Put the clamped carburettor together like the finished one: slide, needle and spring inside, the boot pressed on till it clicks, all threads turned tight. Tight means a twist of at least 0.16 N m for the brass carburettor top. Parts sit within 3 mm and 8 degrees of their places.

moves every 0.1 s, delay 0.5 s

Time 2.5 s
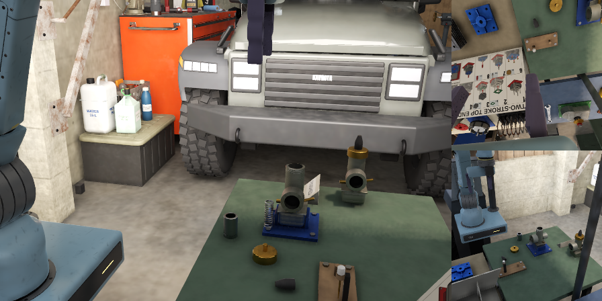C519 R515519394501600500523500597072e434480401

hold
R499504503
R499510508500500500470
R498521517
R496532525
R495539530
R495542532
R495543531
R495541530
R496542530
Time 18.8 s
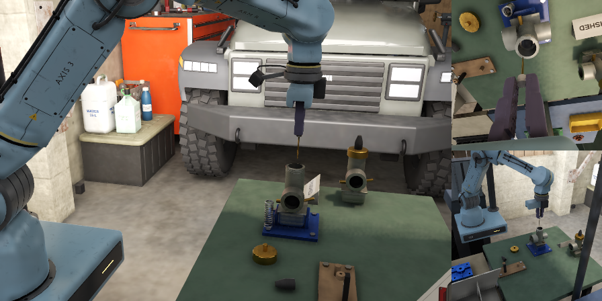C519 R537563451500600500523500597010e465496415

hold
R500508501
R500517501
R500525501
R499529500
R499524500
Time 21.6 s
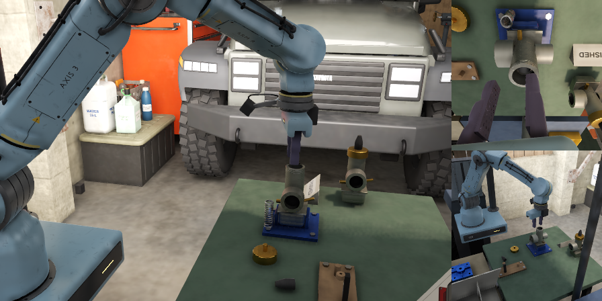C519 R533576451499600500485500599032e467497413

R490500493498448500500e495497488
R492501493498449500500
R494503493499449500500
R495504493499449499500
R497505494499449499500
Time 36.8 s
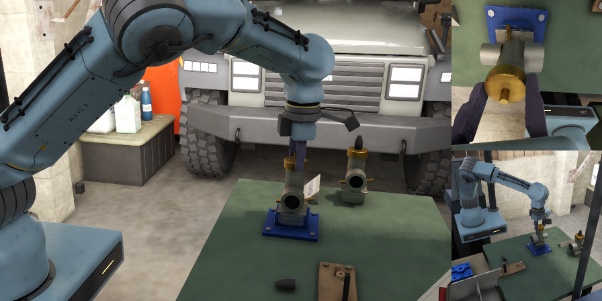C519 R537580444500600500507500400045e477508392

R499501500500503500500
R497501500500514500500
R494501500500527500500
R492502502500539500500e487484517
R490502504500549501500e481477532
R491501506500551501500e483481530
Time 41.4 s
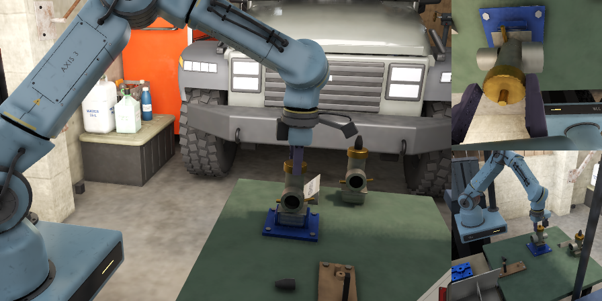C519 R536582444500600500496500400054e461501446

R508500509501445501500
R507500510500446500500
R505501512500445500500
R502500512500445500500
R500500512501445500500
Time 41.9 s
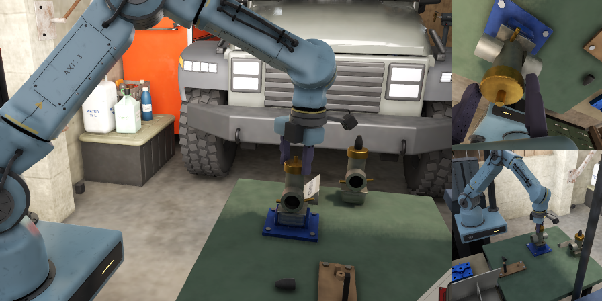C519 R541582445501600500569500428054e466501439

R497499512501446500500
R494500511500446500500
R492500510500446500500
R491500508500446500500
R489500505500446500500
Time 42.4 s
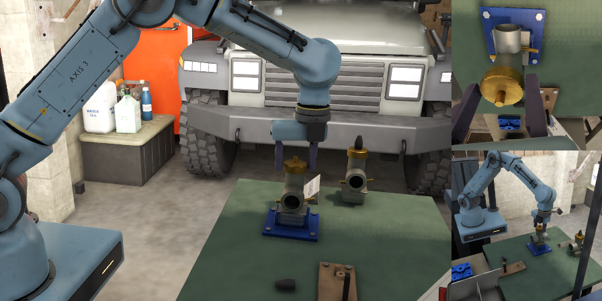C519 R543582451500600500597500523054e469502434

R488500503500444500500
R488499500500445500500
R488500498500446500500
R488499496501445500500
R490499494501445501500
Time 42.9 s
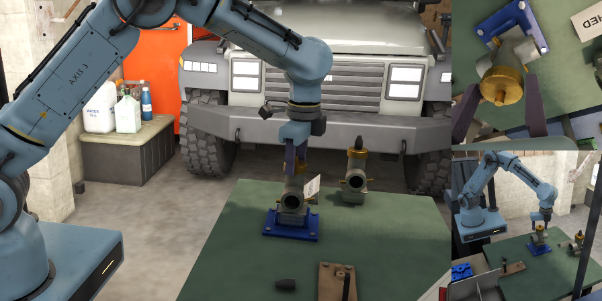C519 R539582456500600500529500596054e469500428

R492500492500447500500
R494500490500448500500
R495500489500448500500
R498500488500448500500
R500500489501449500500
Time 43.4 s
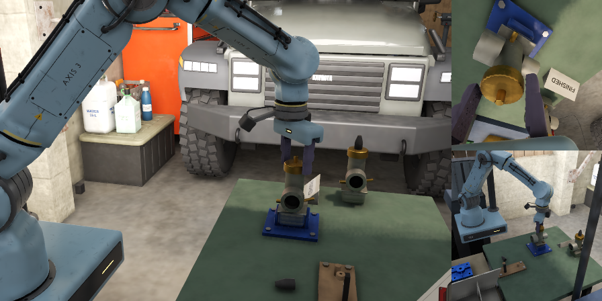C519 R532581455500600500431500573054e467497419

R502500489501450500500
R504500489500451500500
R506500491500451500500
R508500493500451500500e510510482
R510500494500450500500e515516475
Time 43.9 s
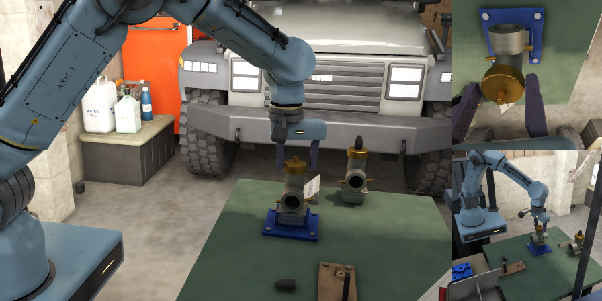C519 R530582449500600500402500482054e467497409

R510500495501452500500e517520471
R509500496501460500500e514517480
R508500499500469500500e509511491
R504500503500480500500
R502500503500489500481
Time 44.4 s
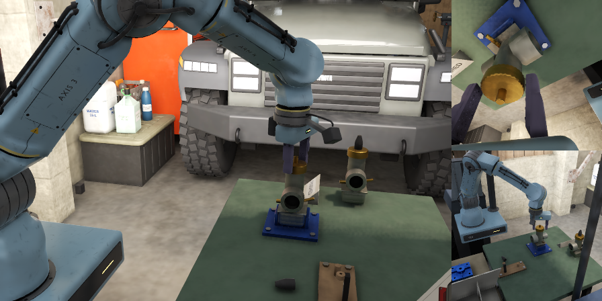C519 R533582445500600499449500414054e470500402

R501500502500495500500
hold
R500500500
hold
hold
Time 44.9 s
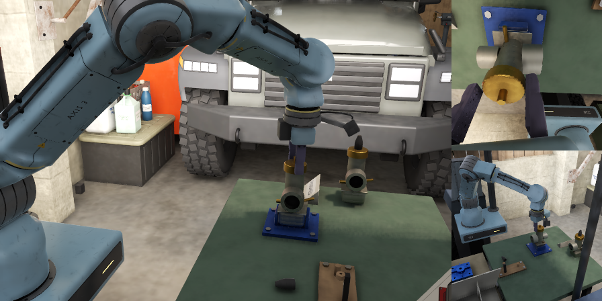C519 R537582444500600500507500400054e477508393

hold
hold
R497500500500514500500
R494500500500529500500
R492500501500540500500
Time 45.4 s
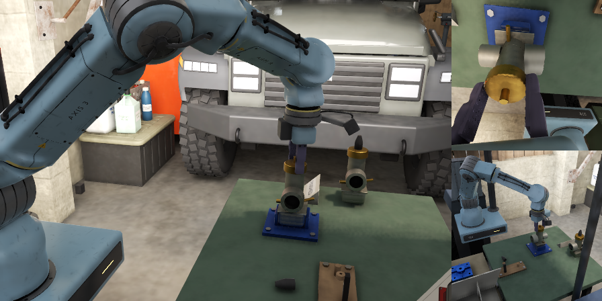C519 R537582444500600500509500400045e477508394

R491500503500546500500
R491501505500549500500
R492500507500549501500
R494501508500550501500e494493513
R495501509499550501500e496495513
R497501510499550501500
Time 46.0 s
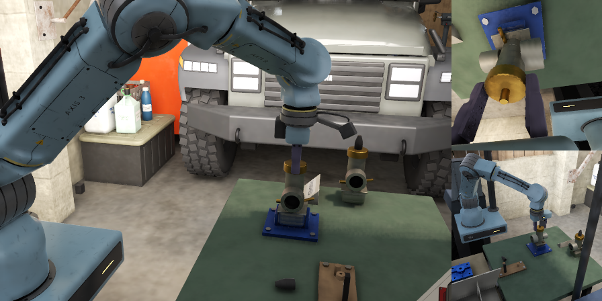C519 R535582445500600500463500407044e474504397

R499501511500551501500
R501501511500551501500
R503501511500552501500
R505501510500553501500
R507501509500553501500
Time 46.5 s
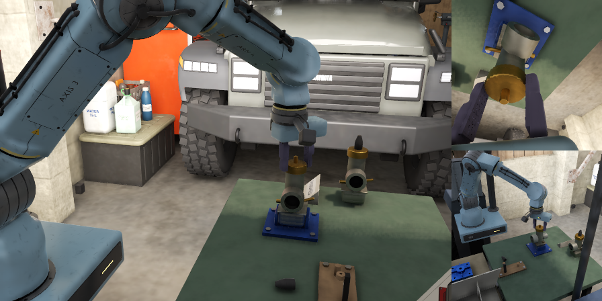C519 R531582448501600500403501476044e470500404

R508501507500552501500
R510502506500554500500
R511502504500555500500
R512502501500556500500e504505512
R512502499500556500500
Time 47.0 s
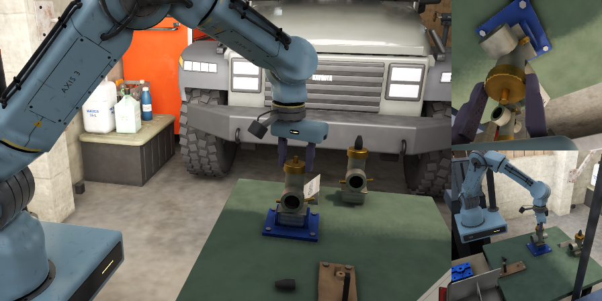C519 R532581453500600500426500567044e469499414

R511502496500555500500
R510502494500555500500
R508502492499556500500
R507502491499556500500
R504502489500556501500
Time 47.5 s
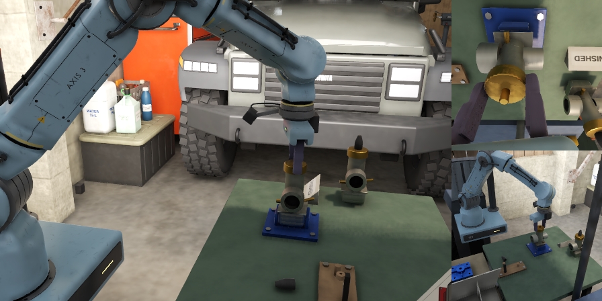C519 R537581455500600500510500599044e470500421

R502503489500555501500
R499503489499555501500
R497503489499556501500
R495503490499555501500e494498508
R493503491499556501500
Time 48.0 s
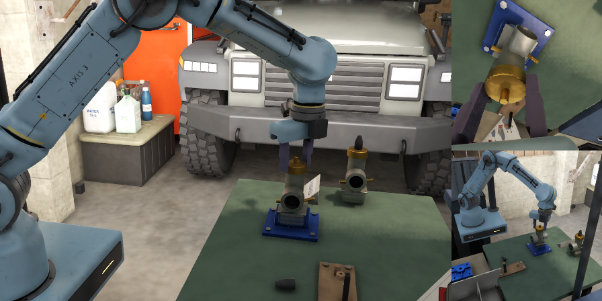C519 R542581452501600500595499530044e470501428

R491503492499556501500
R490503495499555501500
R490502497499548501500
R491502499499542501500
R491503500499538501500
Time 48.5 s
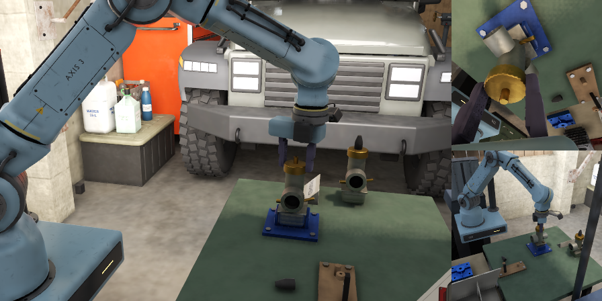C519 R541581446501600500574500432044e466500433

R493503500499530501500e492506528
R494503501499523501500e493513540
R495503501499520501500e494517542
R496503501499516501500e496518536
R497503501498511500510e498515526
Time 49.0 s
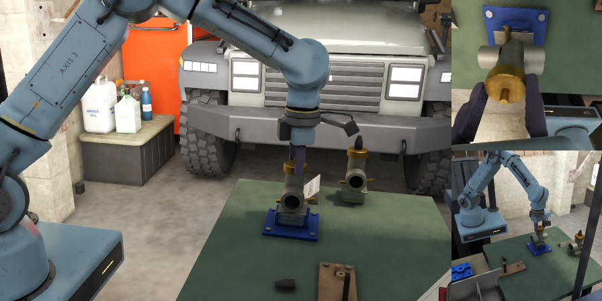C519 R536581444501600501490501401044e461499440

R498503500499506500500
R499503500499502501500
hold
hold
hold
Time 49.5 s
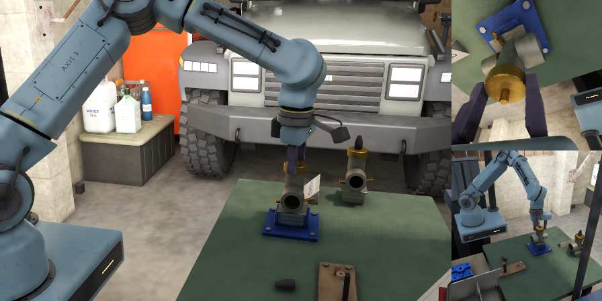C519 R534581445501600501452501412044e458506458

hold
hold
hold
hold
R502500497500486500500e502501500
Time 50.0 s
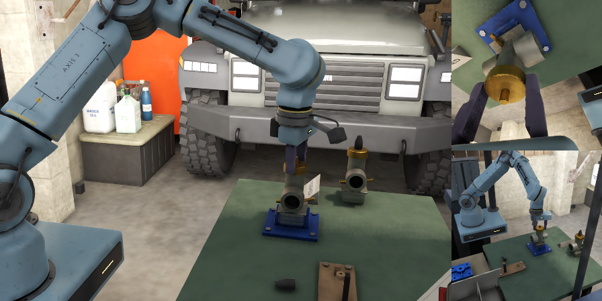C519 R534582445500600500448501414052e458507459

R504500495500470500500
R508500495501457500500
R511499498501448500500
R513500501500444500500
R513500505500442500500
R511500507501442500500
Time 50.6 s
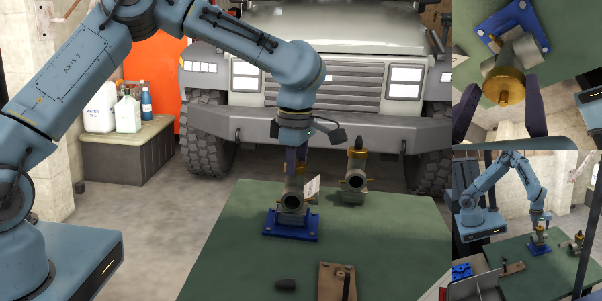C519 R534582444500600500462500407055e459506458

R509500509501442501500
R507500510500443501500
R505500512500444500500
R502500513501444500500
R499500513501442500500
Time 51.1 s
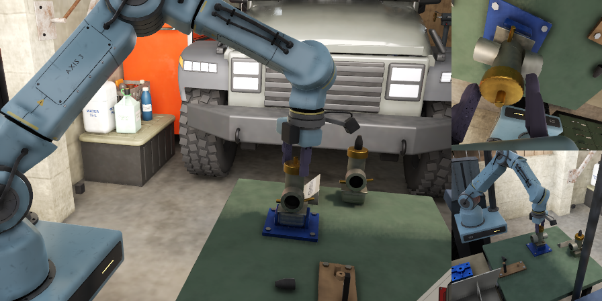C519 R541582445500600500558499418055e465504447

R497500512501443500500
R494499511500444500500
R491500509500443500500
R489500508500442500500
R489500505500444500500
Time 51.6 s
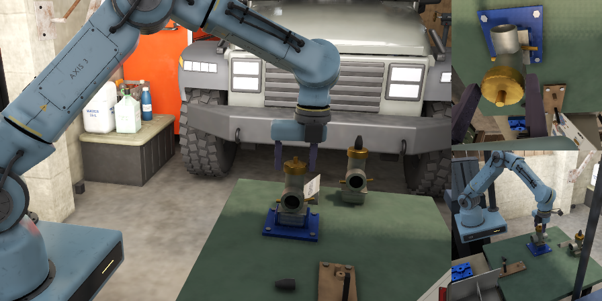C519 R543582451500600500599500514055e468503439

R488500503500443501500
R488499500501443501500
R488500497501443500500
R488500495500445500500
R490500493500446500500
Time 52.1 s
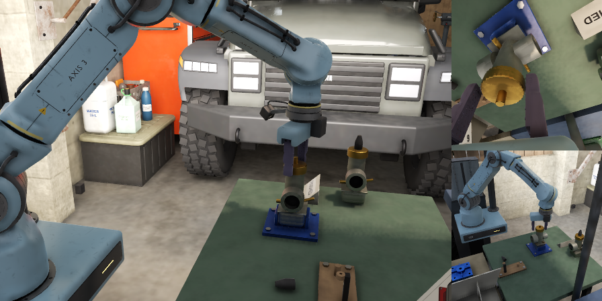C519 R539582456501600500534500594055e467500432

R493500491501446500500
R494499489501447500500
R496499489500448500500
R499500489500448500500
R502500489501449500500
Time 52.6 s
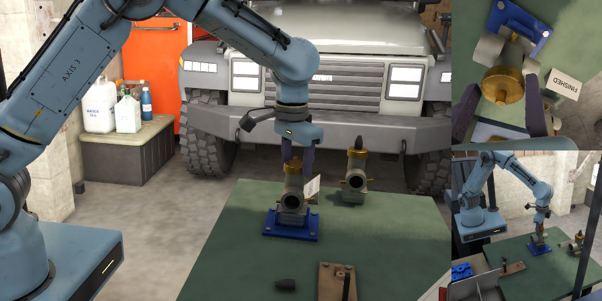C519 R533582455500600500442500581055e466497425

R503500488501447500500
R505500489500448500500
R507500491500450500500
R509500493501452500500
R508500495501458500500
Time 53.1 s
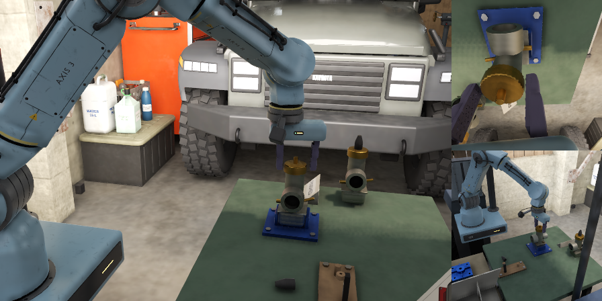C519 R531582449500600500401500485055e466496413

R507500498500467500500
R505500501500478500500
R503500502500488500480
R501500501500495500500
hold
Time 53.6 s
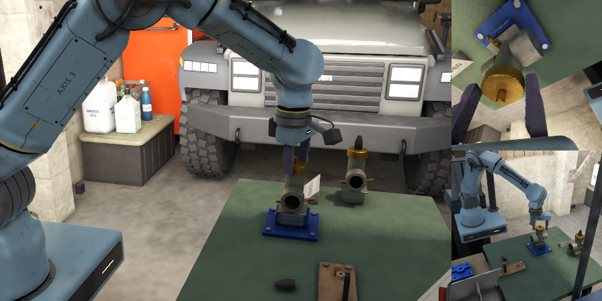C519 R534582444500600500455500411055e470500404

hold
hold
hold
hold
hold
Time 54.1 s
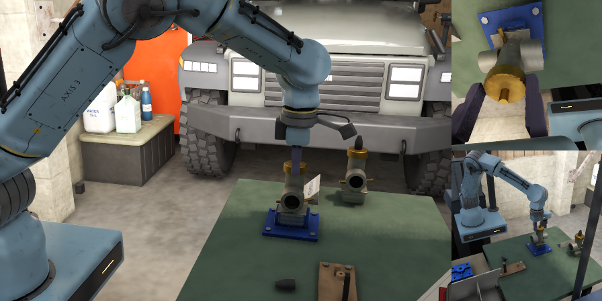C519 R536582444500600500484500401045e472501403

R498500501500514500500
R495501502500529500500
R493501504500540500500
R492501505500547500500
R493501507499550500500
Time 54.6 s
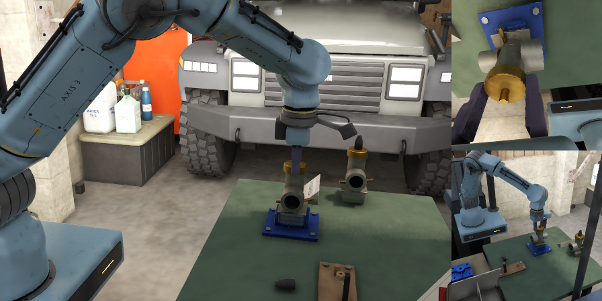C519 R536582444500600500483500401044e472501403

R494501508499551500500
R496501510500551501500
R498501510500551501500
R500501511499552501500
R502501510499552501500
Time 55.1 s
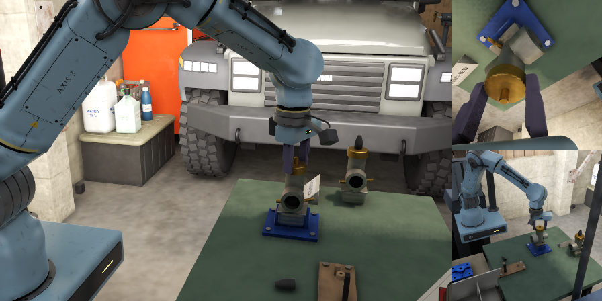C519 R532582446501600500420500440044e468497409

R504501510500552500500
R506502509500553500500
R507502508500553500500
R509502506500554500500
R510502504500555500500
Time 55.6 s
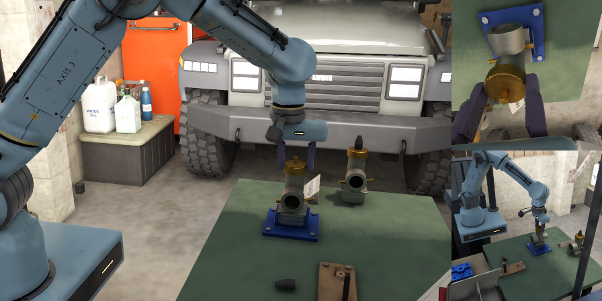C519 R531582452500600500406501534044e466496419

R510502502500553500500
R510502500500553500500
R510502498499554500500
R510502495499555501500
R509502494500554501500
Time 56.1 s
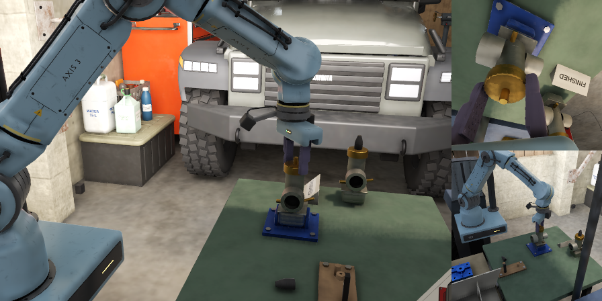C519 R536582455501600500479500598044e466498428

R507502492499554500500
R505502491499553500500
R503502490499553500500
R501502489499553500500
R499502489499553500500
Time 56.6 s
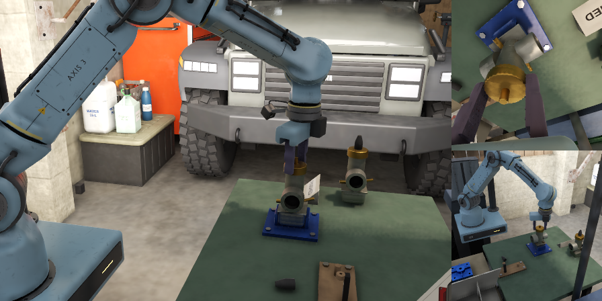C519 R541582454500600501573500568044e467501435

R497502490499553501500
R495502490499554501500
R493502492499554500500
R493502494499543500500e494504516
R495502496499530500500e495504513
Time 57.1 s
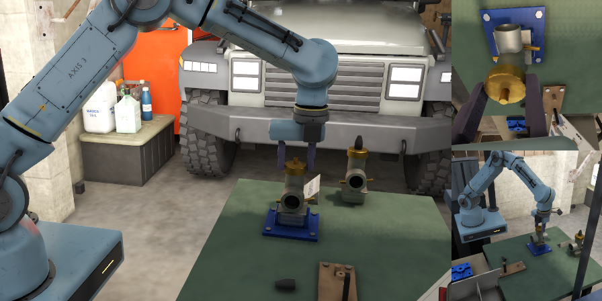C519 R542582449501600500599499484044e467503440

R496502498499522500500e497502510
R496502498500522500500e497502509
R496502499500522500500e497502508
R496502499500521500500
R497501499500516500500
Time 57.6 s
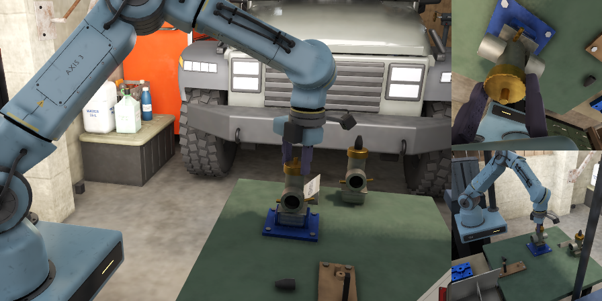C519 R539582445500600500547500412045e463504449

R498501499499511500500
R499501500499507501500
R500501500500504501500
R500501500500503500500
hold
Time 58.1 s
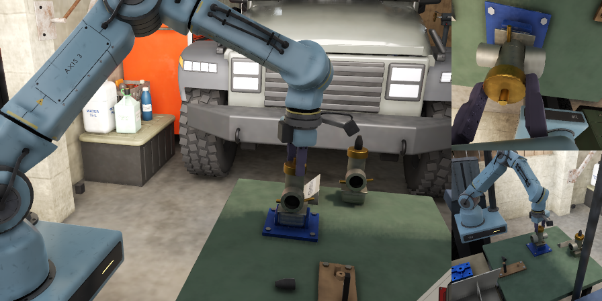C519 R537582444501600500513500401045e461504452

R500501500500502500510
R500501500500502500509
hold
R500500500
hold
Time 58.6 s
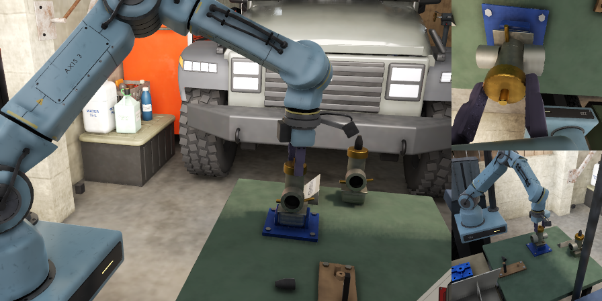C519 R537582444500600500508500400045e461505453

R500495499
R500487498
R499476493
R498468487500500499476
R495474474500501496500
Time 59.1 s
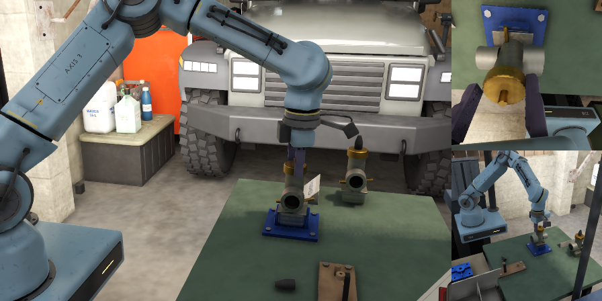C519 R537582444500600500506500400054e461505453

R492491461500501493500
R491506455500501492500
R491516455501502491500
R491522456500502490500
R491525457500502490500
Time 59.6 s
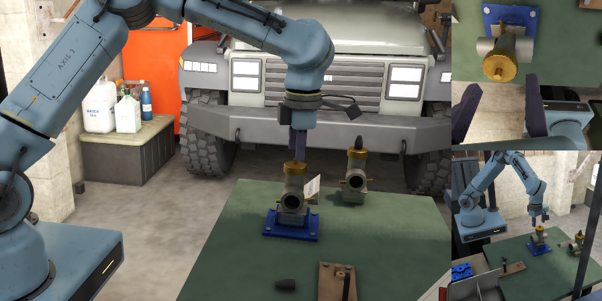C519 R536571440502600500506500400054e459501450

R492529461500502491500
R493532462500502491500
R493535466500502491500
R494538469500501490500
R495537477500501493500
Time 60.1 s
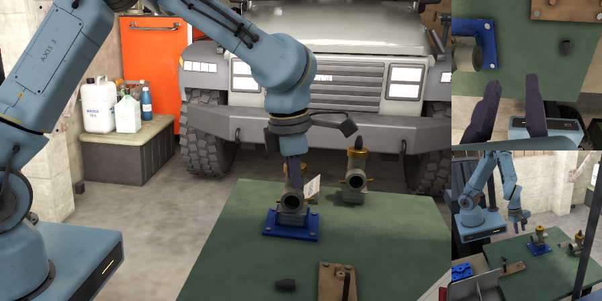C519 R531579414520598500503500400030e454493439

R496534485500501496500
R498525494
R500515498
R501507500
R500503501
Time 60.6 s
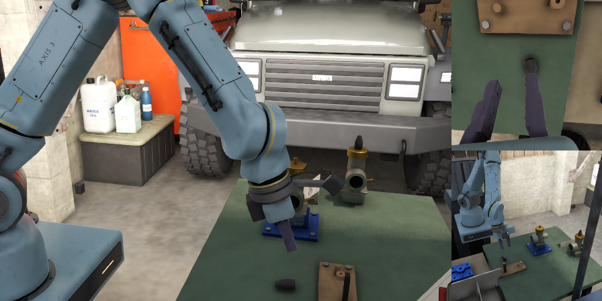C519 R528599396535594500499500400030e460494424

R500501500
hold
hold
hold
R500505502500501499500
